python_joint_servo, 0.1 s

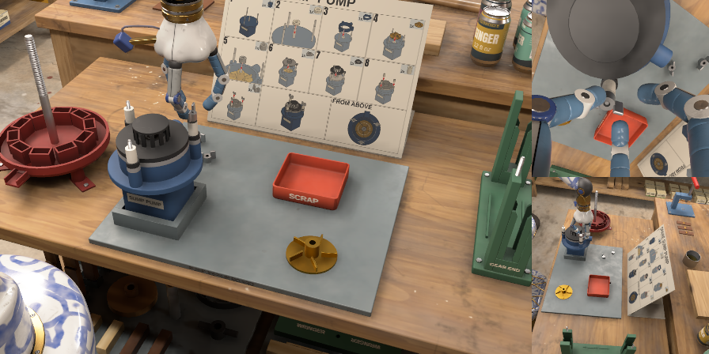R joints 5 22 -7 97 3 60 -12, 516 -81 1017, 1 0 -100, 100 -1 1, 36, tips 0 -24 146, 24 13 146, -23 13 147. Torso joints 537. Base. Camera -247 -452 1530, 75 24 -62, 31 -95 1
arm.servo_j([0.086, 0.388, -0.117, 1.696, 0.055, 1.049, -0.208])
arm.gripper.move(0.036)
arm.move_thumb(0.000, -0.024, 0.146)
arm.move_index(0.024, 0.013, 0.146)
arm.move_middle(-0.023, 0.013, 0.147)
torso.move(0.537)
base.move(0.000, 0.000, 0.000)

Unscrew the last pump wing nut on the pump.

arm.servo_j([0.074, 0.374, -0.149, 1.741, 0.065, 1.020, -0.084])
arm.gripper.move(0.039)
arm.move_thumb(0.000, -0.029, 0.147)
base.move(0.000, 0.000, -0.001)
